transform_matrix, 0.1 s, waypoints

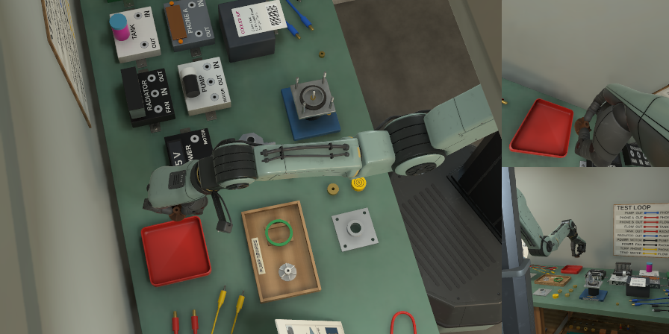R 738 -295 121, -2 1 -100, 78 -62 -2, 7, tips 22 36 129, 24 71 132, 8 54 78, -13 51 69. Base. Camera 881 160 1591, -20 -29 -94, -83 56 1
matrix: 0.623 0.782 -0.015 0.738 0.783 -0.623 0.008 -0.295 -0.003 -0.017 -1.000 0.121; gripper: 0.007; thumb: 0.022 0.036 0.129; index: 0.024 0.071 0.132; middle: 0.008 0.054 0.078; ring: -0.013 0.051 0.069
base: 0.000 0.000 0.000

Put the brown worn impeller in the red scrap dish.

matrix: 0.624 0.781 -0.003 0.756 0.781 -0.624 0.003 -0.287 0.001 -0.004 -1.000 0.086; gripper: 0.000; thumb: 0.023 0.044 0.126; index: 0.025 0.064 0.128; middle: 0.008 0.054 0.077; ring: -0.013 0.051 0.068
base: 0.001 0.000 0.000
